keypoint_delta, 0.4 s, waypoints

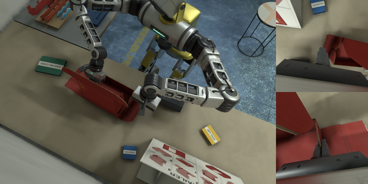R -264 971 487, -32 79 -52, -85 0 52, 3. L 7 855 328, -18 98 -9, -85 -11 52, 0. Base. Camera 990, -1 90 43, 100 1 0

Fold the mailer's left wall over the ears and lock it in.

R500516501493500504501500499 L499569485482495508481499508 B500500500
